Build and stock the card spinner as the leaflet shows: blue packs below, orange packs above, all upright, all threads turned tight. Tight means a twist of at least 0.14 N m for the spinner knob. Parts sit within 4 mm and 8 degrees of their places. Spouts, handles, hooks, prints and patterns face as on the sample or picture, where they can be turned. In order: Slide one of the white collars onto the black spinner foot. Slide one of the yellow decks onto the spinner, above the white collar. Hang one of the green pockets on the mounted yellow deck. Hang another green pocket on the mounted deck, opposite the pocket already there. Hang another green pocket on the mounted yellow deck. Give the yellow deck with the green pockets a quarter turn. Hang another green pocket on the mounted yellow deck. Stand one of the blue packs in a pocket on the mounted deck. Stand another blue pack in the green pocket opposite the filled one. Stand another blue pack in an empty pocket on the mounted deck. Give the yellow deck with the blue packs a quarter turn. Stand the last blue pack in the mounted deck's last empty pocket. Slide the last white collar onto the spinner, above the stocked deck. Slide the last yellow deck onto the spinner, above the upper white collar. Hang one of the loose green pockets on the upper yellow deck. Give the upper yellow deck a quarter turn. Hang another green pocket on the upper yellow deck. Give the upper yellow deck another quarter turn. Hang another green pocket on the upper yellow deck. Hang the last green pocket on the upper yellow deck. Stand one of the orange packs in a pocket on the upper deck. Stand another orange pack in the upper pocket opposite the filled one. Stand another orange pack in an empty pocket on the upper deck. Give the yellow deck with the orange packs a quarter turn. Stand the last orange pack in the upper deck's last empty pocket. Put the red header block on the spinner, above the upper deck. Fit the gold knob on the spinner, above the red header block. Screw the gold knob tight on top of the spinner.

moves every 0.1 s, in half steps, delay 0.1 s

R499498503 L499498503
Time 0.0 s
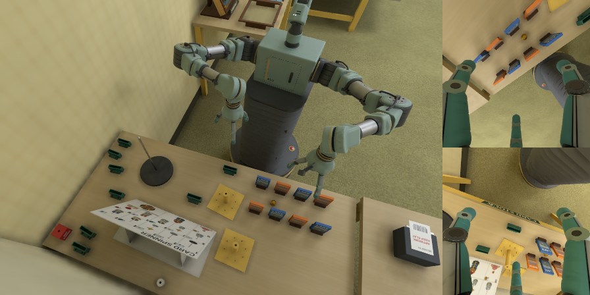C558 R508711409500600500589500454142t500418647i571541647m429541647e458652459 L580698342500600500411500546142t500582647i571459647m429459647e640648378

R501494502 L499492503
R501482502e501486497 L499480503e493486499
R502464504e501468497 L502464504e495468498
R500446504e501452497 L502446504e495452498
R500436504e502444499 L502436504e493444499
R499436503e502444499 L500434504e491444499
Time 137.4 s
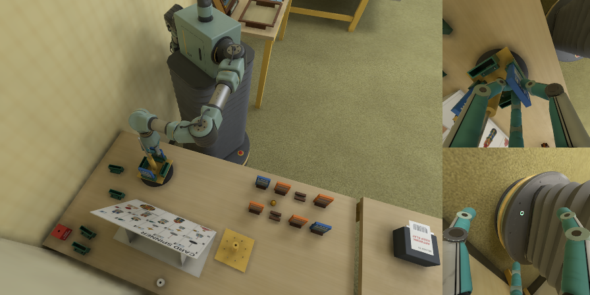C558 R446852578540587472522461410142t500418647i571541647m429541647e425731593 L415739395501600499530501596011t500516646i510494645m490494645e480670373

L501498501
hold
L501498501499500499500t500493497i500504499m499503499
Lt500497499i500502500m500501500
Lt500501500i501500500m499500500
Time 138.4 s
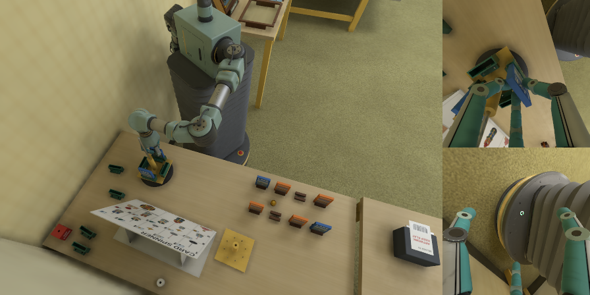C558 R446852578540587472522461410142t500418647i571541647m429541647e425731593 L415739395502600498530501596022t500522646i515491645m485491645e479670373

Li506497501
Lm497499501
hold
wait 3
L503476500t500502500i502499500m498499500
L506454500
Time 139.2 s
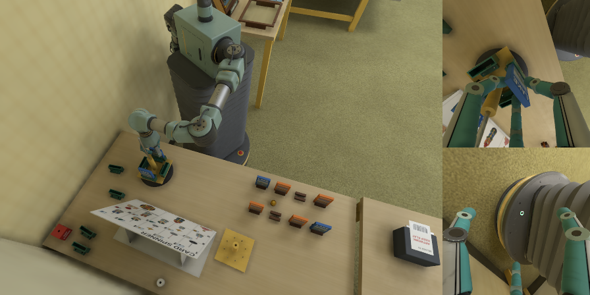C558 R446852578540587472522461410142t500418647i571541647m429541647e425731593 L415739395502600498530501596031t500524646i521488646m480488647e480669373

L524436502
L551434504
L589436503
L617440500
L633452494
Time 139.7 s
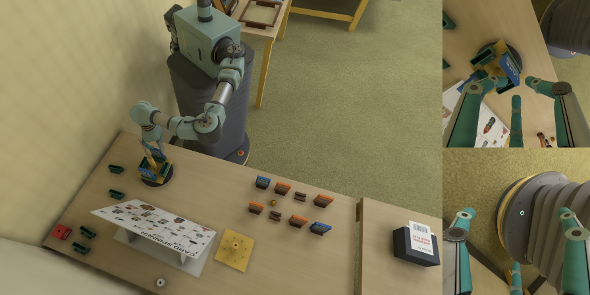C558 R446852578540587472522461410142t500418647i571541647m429541647e425731593 L425726395501600498530502596035t500526646i522487646m478487647e492660369

L633468488
L619482485501502499500
L604492483
L589496486
L577498487
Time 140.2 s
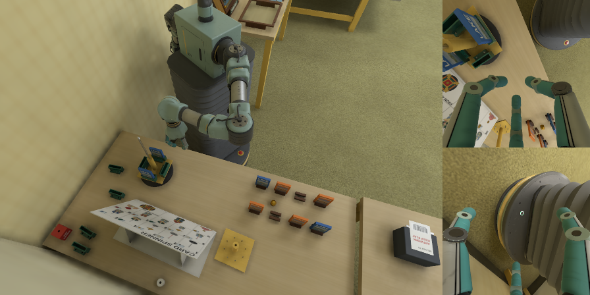C558 R447852578540587472522461410142t500418647i571541647m429541647e425731593 L452720392501600498530501595035t500526646i522487646m478487647e519657367

L551496492
hold
hold
hold
hold
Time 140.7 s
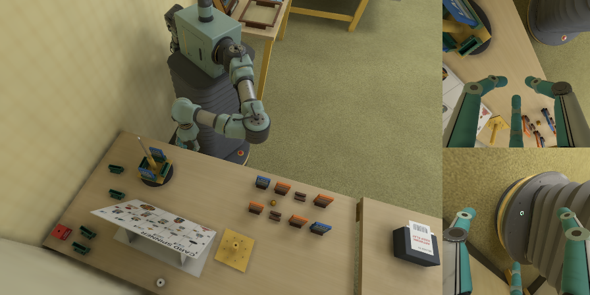C558 R447852578540587472522461410142t500418647i571541647m429541647e425731593 L461720391501600499530501595035t500526646i522487646m478487647e526657368

L501498501
hold
L500498503
L500498503
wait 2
B500501500
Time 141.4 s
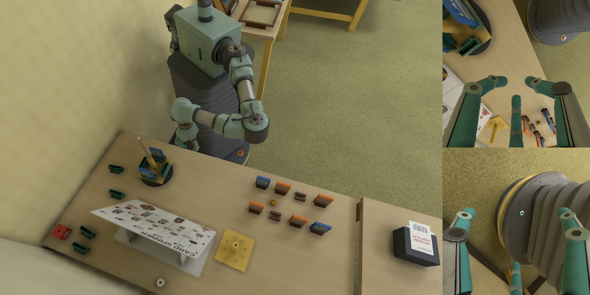C558 R446852578540587472522461410142t500418647i571541647m429541647e425731593 L460720391502600499530501595035t500526646i522487646m478487647e525657368

B501509500
B503524500
L504500496501500501500 B505539500
B507549501
B507552501
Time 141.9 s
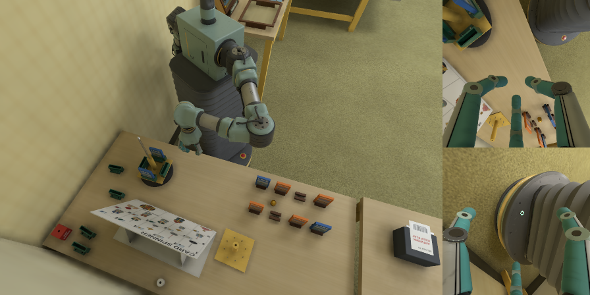C558 R454852567541587472522461411142t500418647i571541647m429541647e432731581 L468720380501600499530501595035t500526646i522487646m478487647e534657357

B506548500
B504535500
B502518500
hold
hold
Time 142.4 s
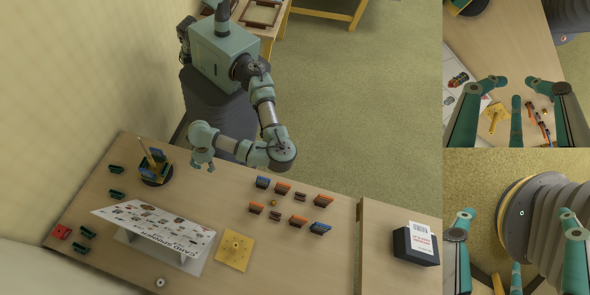C558 R463852553540587472522461410142t500418647i571541647m429541647e441731568 L477720366501600499530500595035t500526646i522487646m478487647e541657343

hold
hold
hold
hold
hold
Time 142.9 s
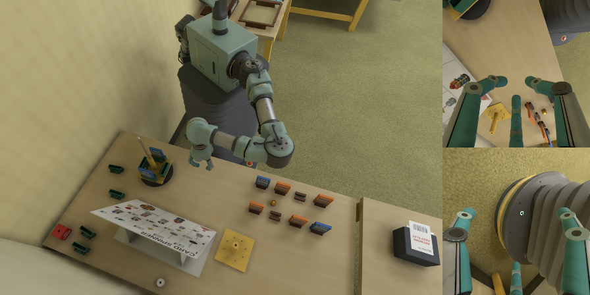C558 R463852554540587472522461410142t500418647i571541647m429541647e441731568 L477720366501600499530500595035t500526646i522487646m478487647e542657344

hold
L535498496
L572500486
L604502475
L614502471
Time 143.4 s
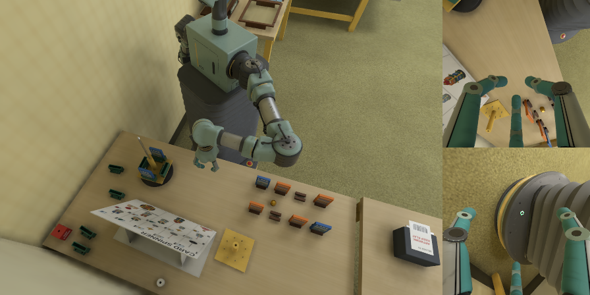C558 R462852554540587472522461410142t500418647i571541647m429541647e441731568 L487721364501600499530501595035t500526646i522487646m478487647e554657347

L622504468500502500500
L631506468
L639512474500502500500
L640518484501502501500
L634524498
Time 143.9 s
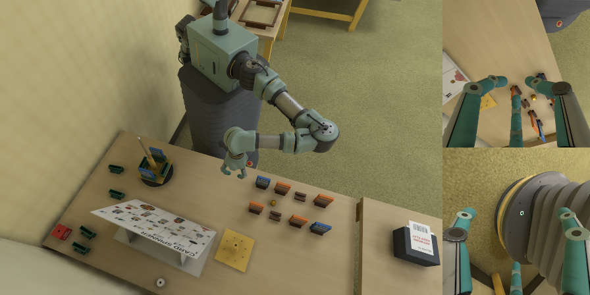C558 R463852554540587472522461410142t500418647i571541647m429541647e441731568 L513723358500600499531501595035t500526646i522487646m478487647e580658359

L624530508e600498606
L609532515e582500596
L593532519e564498586
L568534515500502500500e544500566
L548536512
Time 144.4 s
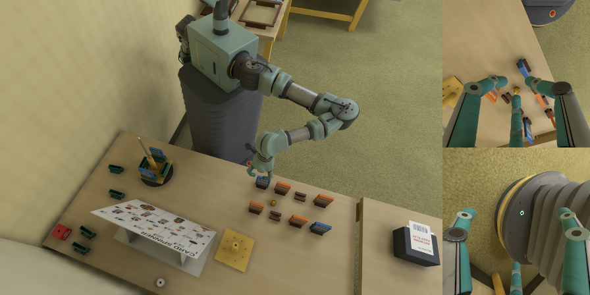C558 R463852554540587472522461410142t500418647i571541647m429541647e441731569 L541731360500600500532500595035t500526646i522487646m478487647e605658385

L525536506
L510530502
L501518501
L499506501
hold
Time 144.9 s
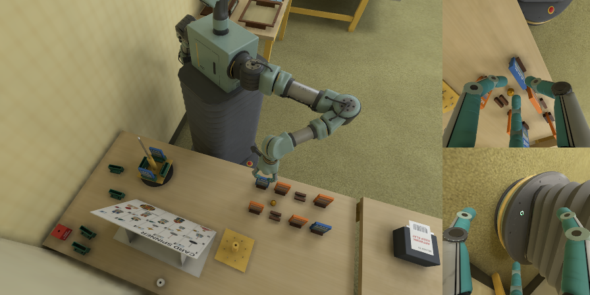C558 R463852554540587472522461410142t500418647i571541647m429541647e441731569 L544737361500600500533500594035t500526646i522487646m478487647e606658387

hold
hold
hold
L497498500
hold
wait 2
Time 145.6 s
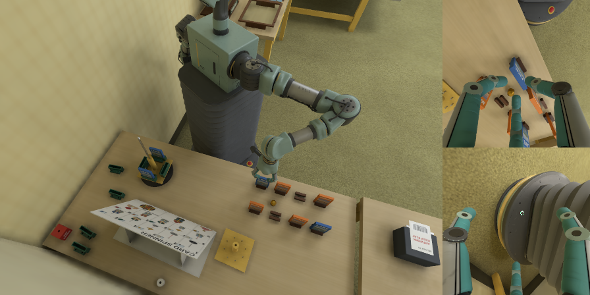C558 R463852554540587472522461410142t500418647i571541647m429541647e441731569 L544737361500600500533500594035t500526646i522487646m478487647e606658387

L501514499499498499500
L503532494
L504548496
L501552499e490514487
L501544501e492514489
L500534500
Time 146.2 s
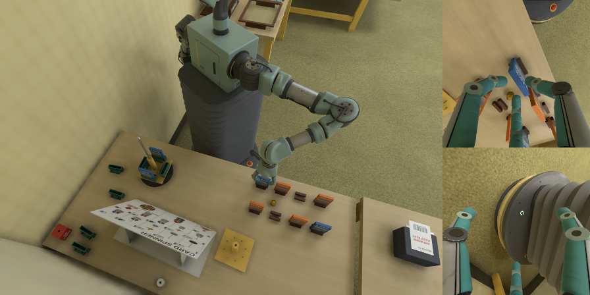C558 R463852554540587472522461410142t500418647i571541647m429541647e441731568 L544746360501600500532500595035t500526646i522487646m478487647e604660384

hold
L499506501
hold
hold
hold
Lt500492500i493504500m508504500
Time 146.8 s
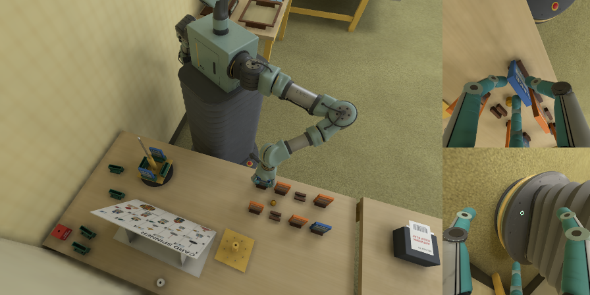C558 R463852554540587472522461410142t500418647i571541647m429541647e441731568 L544750360500600500532500595035t500526646i522487646m478487647e603660383

Lt500488500i490506500m511506500
Lt500488500i490506500m511506500
Lt500498499i498502499m503502498
L501498501t500496498i495503497m506504496
Lt500494497i493505496m508505495
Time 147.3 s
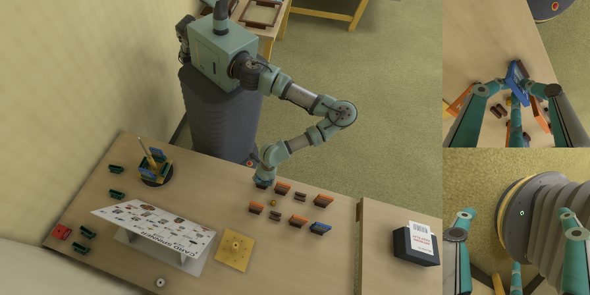C558 R463852554540587472522461410142t500418647i571541647m429541647e441731568 L544750360500600500532500595016t500517647i514491646m487492647e603660383

Lt500494497i494504497m506505497
Lt500493497
Lm502504499
Li498504499
Li499504499m502505498
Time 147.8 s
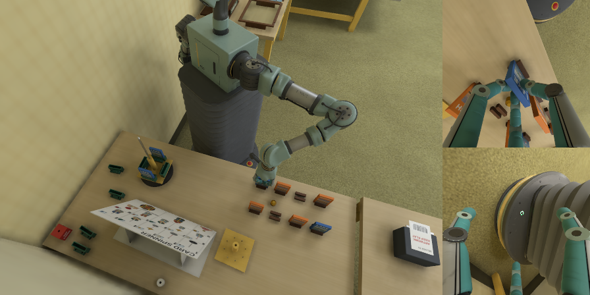C558 R463852554540587472522461410142t500418647i571541647m429541647e441731568 L544750360500600500532500595010t500516646i510493645m491493645e603660383

hold
L499486501
L499466501
L485452495500484500500i499504499m501505499
L459454484499456501500
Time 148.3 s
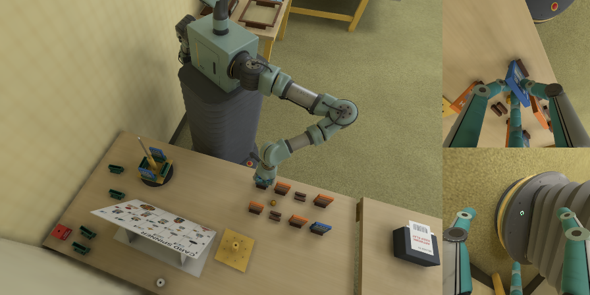C558 R463852554540587472522461410142t500418647i571541647m429541647e441731568 L544745360500600500530500595010t500516646i510493645m491493645e604659384

L433460473497430503500
L417464466497414503500t500494497i496503497m504504497
L411466466497408503500
L411470472497406503500
L413474482499404504500t500493497i499503499
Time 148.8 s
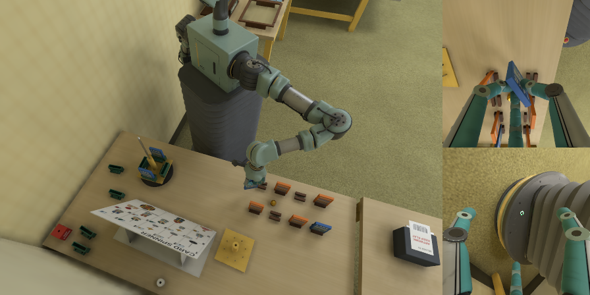C558 R463852554540587472522461410142t500418647i571541647m429541647e441731568 L526737352500600497467502594009t500516646i508493644m492493644e592660370

L414478489499404504500
L412484496497402506500
L415488501497402506500i498503498
Re499500499 L416492508498402507500e420486449
L418494513498402507500
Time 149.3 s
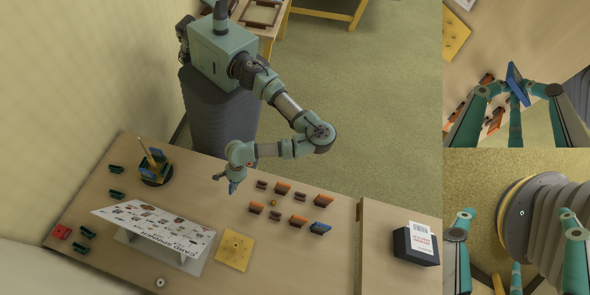C558 R462852554540587472522461410142t500418647i571541647m429541647e441731568 L508735351499600495414502552009t500516646i509493644m492493644e578659358

L416492517498402507500
L415490521498402507500
L413484525500402508500
L412476530498404510500
L410468537498404510500e401494473
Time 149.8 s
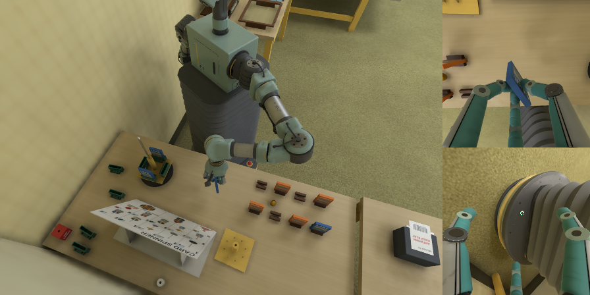C558 R462852554540587472522461410142t500418647i571541647m429541647e441731568 L486732355498600493405496470009t500516646i508493643m492493644e554657347

L407460542500406508500
L404452548501408510500
L404444551501410510500
L404442554498412510500
L406444552500410508500
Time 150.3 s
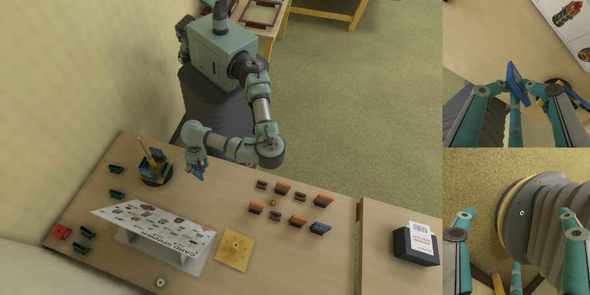C558 R462852554540587472522461410142t500418647i571541647m429541647e441731568 L464722366497599490449490415009t500516646i508493643m492493644e530655343

L409456547500408511500
L413468542501406513500
L420484535501404513500
L425496528501404513500
L430510523501404513500
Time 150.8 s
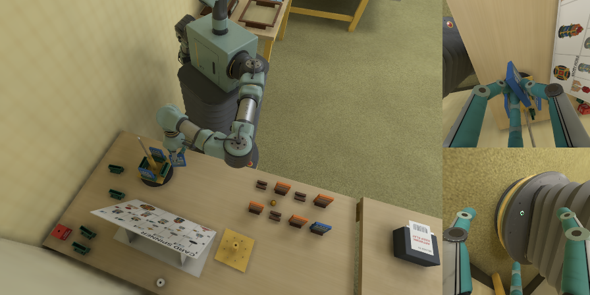C558 R462852554540587472522461410142t500418647i571541647m429541647e441731568 L444716375496599488521489403009t500516646i508493643m492493644e506658345

L436522517501404516500
L440530513501404516500
L446534510501406516500
L449534508503410514500
L452534508501416513500
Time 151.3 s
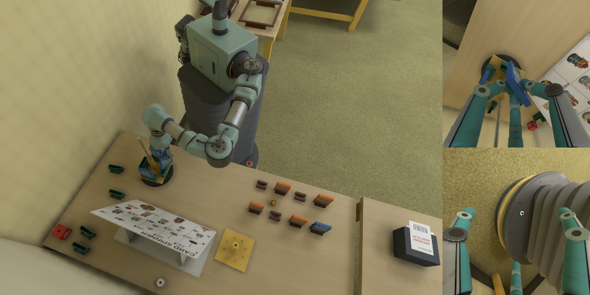C558 R462852554540587472522461410142t500418647i571541647m429541647e441731568 L430722378495599486582496444009t500516646i508493643m492493644e493669350

L463532505500434511500
L479528504500462508500
L496522501501484504500
hold
L503502500
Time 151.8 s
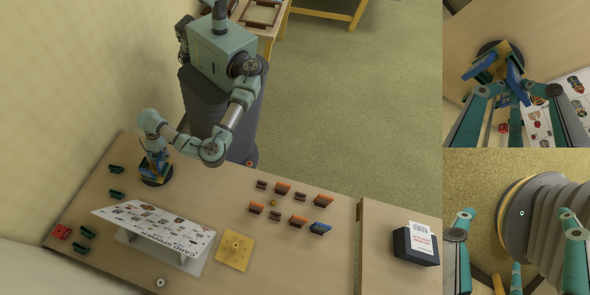C558 R462852554540587472522461410142t500418647i571541647m429541647e441731568 L424729379495599485596501472009t500516646i508493643m492493644e489676354

hold
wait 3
L504498499
hold
hold
hold
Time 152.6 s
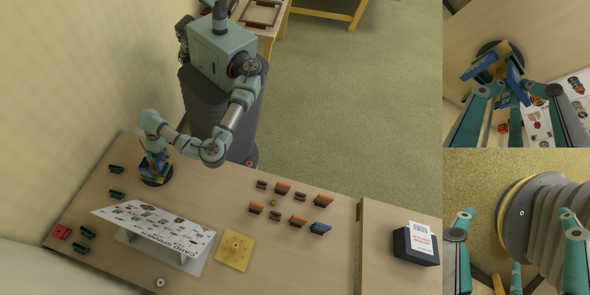C558 R462852554540587472522461410142t500418647i571541647m429541647e441731568 L424729379495599485596501471009t500516646i508493643m492493644e489676353

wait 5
L504496501
L507498504497500500500
L510500507494500500500
L511502509493500498500
L510502510493500498500
L507504507
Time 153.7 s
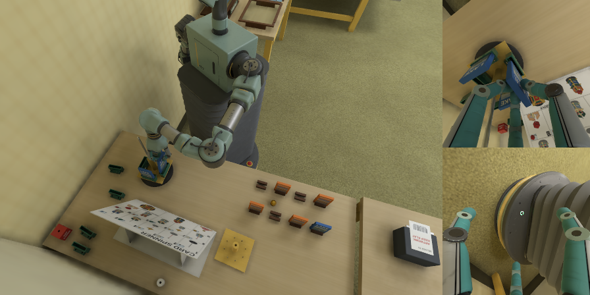C558 R462852554540587472522461410142t500418647i571541647m429541647e441731568 L426729379495598483596500471009t500516646i508493643m492493644e489676354

L504506504
L504508501
L504510501
L504508501
L503508503
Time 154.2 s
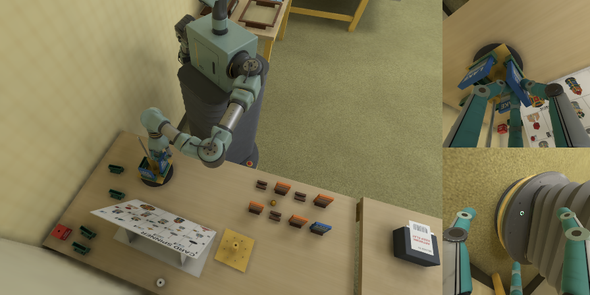C558 R462852554540587472522461410142t500418647i571541647m429541647e441731568 L426732380496598481596499472009t500516646i508493643m492493644e488677354

L501506501500498500500
L501506501501496499500
L501506499504496499500
L501508496506498497500
L502508493507500499500
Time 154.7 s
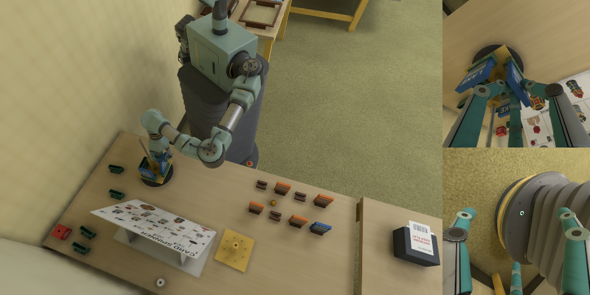C558 R462852554540587472522461410142t500418647i571541647m429541647e441731568 L426734381497598482596498473009t500516646i508493643m492493644e488678355

L502508493507502499500
L500510492507502499500
L502510493507502499500
L500510494509502497500
L500508494509502497500
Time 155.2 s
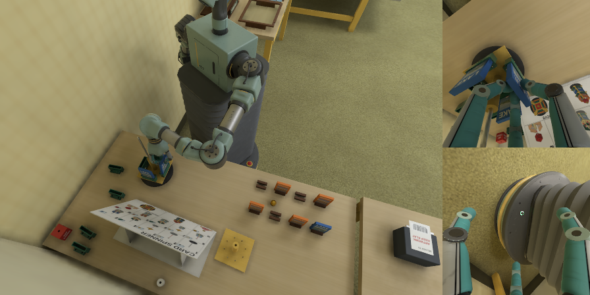C558 R462852554540587472522461410142t500418647i571541647m429541647e441731568 L426737379498599488596498472009t500516646i508493643m492493644e490681354

L500510494509502497500
L500510494507500499500
L502510493507500499500
L501506496506500500500
hold
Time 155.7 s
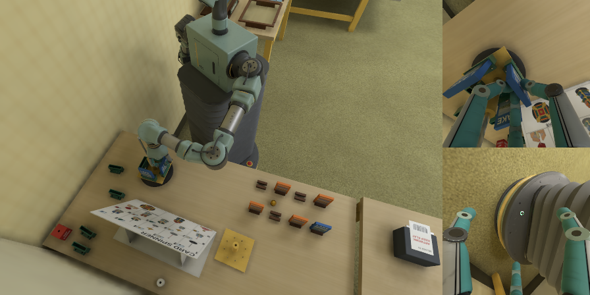C558 R462852554540587472522461410142t500418647i571541647m429541647e441731568 L426739378500600494596498471008t500516646i508493643m492493644e491683355

hold
hold
L500498494500514500500
L499496487500528500500
L495496480500540500500
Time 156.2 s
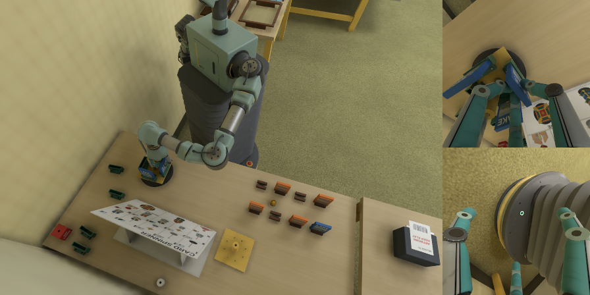C558 R462852554540587472522461410142t500418647i571541647m429541647e441731568 L425740377500600495594498467008t500516646i508493643m492493644e491683355

L493496479500546500500
L489496477500554500500
L486496477500560500500
L482496476500564500500
L478498477500566500500
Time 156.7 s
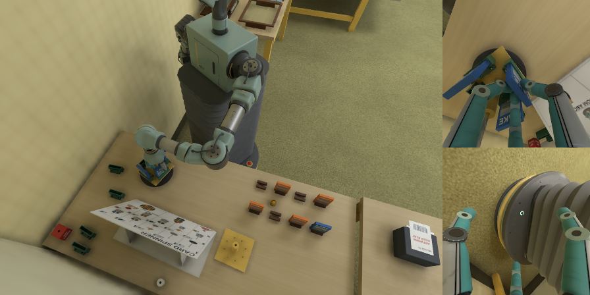C558 R462852554540587472522461410142t500418647i571541647m429541647e441731568 L422739372498600496570498428008t500516646i508493643m492493644e490678353

L475498480500568500500
L473496481499570501500
L472496485499570501500i499504499
L470496490499568501500
L472498494499566499500
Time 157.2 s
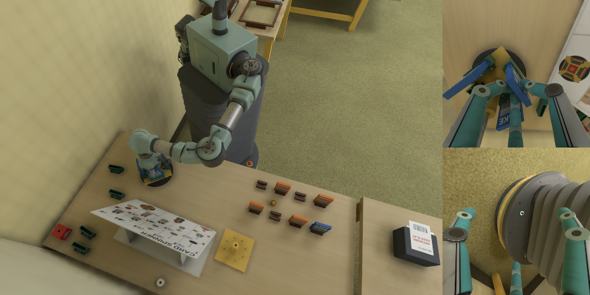C558 R462852554540587472522461410142t500418647i571541647m429541647e441731568 L416739368496600497528498404008t500516646i508493643m492493644e487674354

L472498497499562499500
L475496500500558500500
L476498501500554500500
L480496502500548500500
L482496504500540500500
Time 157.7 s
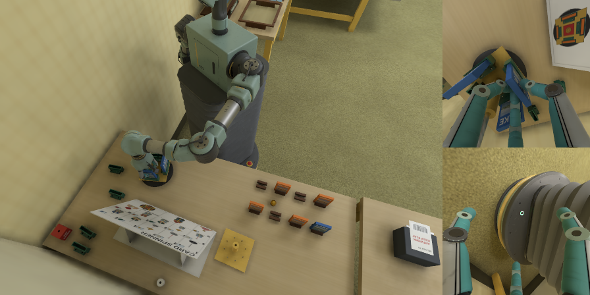C558 R462852554540587472522461410142t500418647i571541647m429541647e441731568 L409739367496600499477498403008t500516646i508493643m492493644e480671357

L491498503500524500500
L497498503
hold
hold
hold
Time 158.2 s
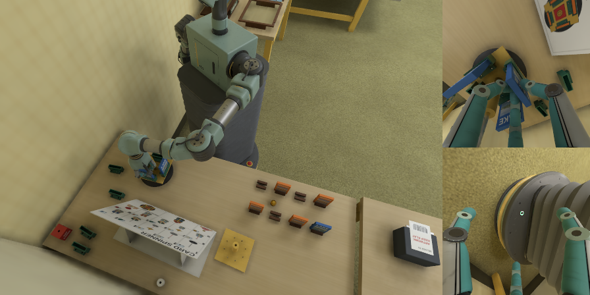C558 R462852554540587472522461410142t500418647i571541647m429541647e441731568 L407739368496600499467498406008t500516646i508493643m492493644e478670358

Lt500497499i499502500m501502499
Lt500499500i499500500m501500500
L503496500t500501500i501499500m499499500
Lt500503500i503499500m497499500
Lt500504499i504498500m496498500
Lt500506500i507497501m492497501
Li508497502m491497502
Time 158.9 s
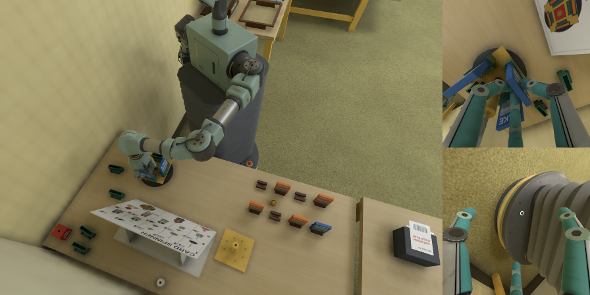C558 R462852554540587472522461410142t500418647i571541647m429541647e441731568 L407739368496600499467498406014t500519646i510491644m490492644e479670358

Li507498502m492498502
Li505499502
Li503499501m497499501
hold
hold
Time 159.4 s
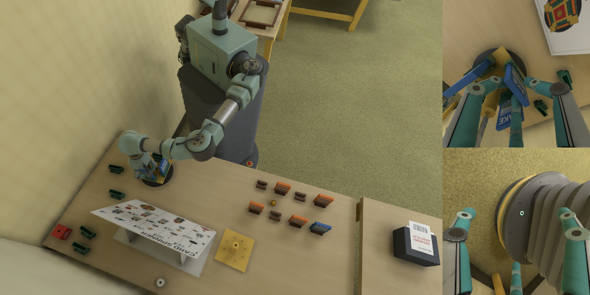C558 R462852554540587472522461410142t500418647i571541647m429541647e441731568 L407739368496600499467498406029t500524647i519488646m481489646e479670358

Li501500500
Lm499500500
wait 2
L503476500t500502500i502499500m498499500
L506454500
L517436497501492501500
L537436492501482501500
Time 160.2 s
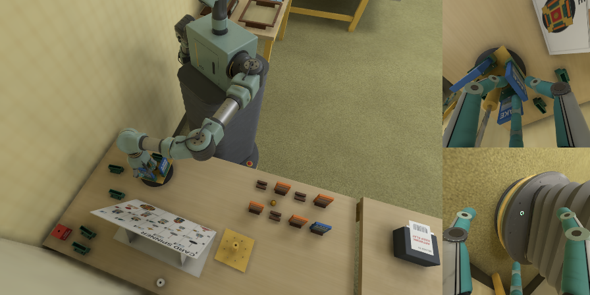C558 R462852554541587472522461410142t500418647i571541647m429541647e441731568 L408733368496600499468498405035t500526647i522487646m478487647e480666357

L571446484503460500500
L605460476503440500500
L629476467503432500500
L641488459503432500500
L645498454504438499500
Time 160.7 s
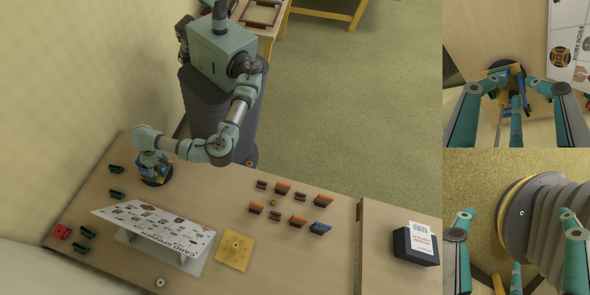C558 R462852554540587472522461410142t500418647i571541647m429541647e441731568 L427725363496600499505499400035t500526647i522487646m478487647e495663349

L645504452503442497500
L644506450503446497500
L642510449501448499500
L644512447503450500500
L644512447503450500500
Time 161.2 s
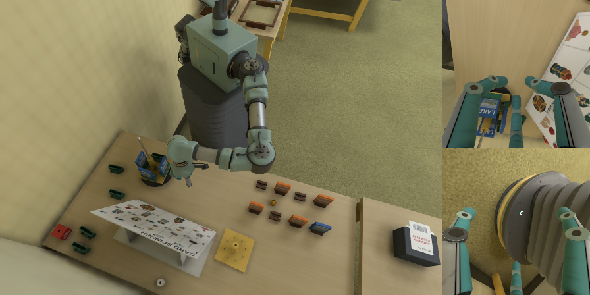C558 R462852554540587472522461410142t500418647i571541647m429541647e441731568 L463727350496600499552501414035t500526647i522487646m478487647e536666344

L644512447501448499500
L642512449501446499500
L641512450501444499500
L639510451501440499500
L641508453501438499500
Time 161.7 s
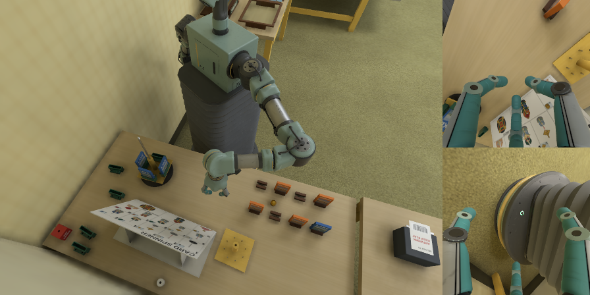C558 R463852554540587472522461410142t500418647i571541647m429541647e441731568 L493730339497600499580502440035t500526647i522487646m478487647e561664350

L639506454501434499500
L637504457501430499500
L635504458501428499500
L634502463501424499500
L632502464501422499500e563476551
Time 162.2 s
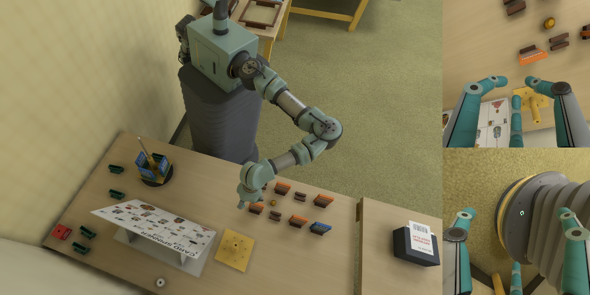C558 R463852554540587472522461410142t500418647i571541647m429541647e441731568 L525732328498600500600502491035t500526647i522487646m478487647e583658362

L631500465501420499500e553484549
L629498464500420500500
L631498465501422499500
L632498464501424499500
L634498463501426499500
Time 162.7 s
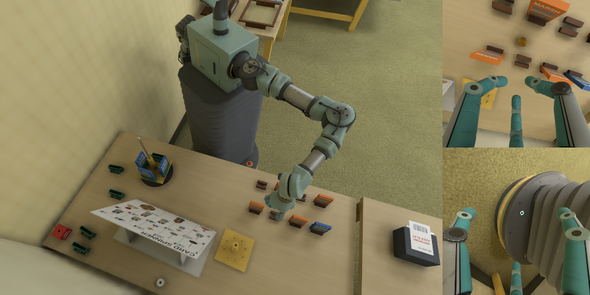C558 R463852554540587472522461410142t500418647i571541647m429541647e441731568 L558732319499600500582501557035t500526647i522487646m478487647e596652374

L635498461500430500500
L636496460499436499500
L631496460499446499500e501508499
L621496461500456497500e492514489
L604498466500464500500
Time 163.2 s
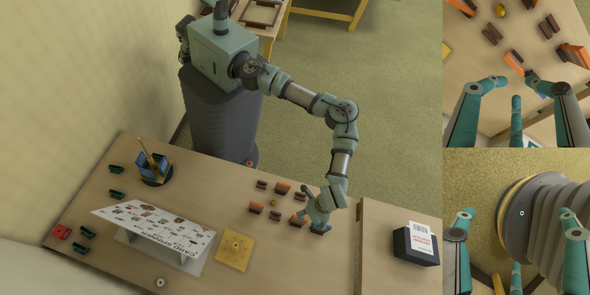C558 R463852554540587472522461410142t500418647i571541647m429541647e441731568 L586732310499600500549501587035t500526647i522487646m478487647e598652377

L582508473500474497500
L560516481499480499500
L534526489
L516526496
hold
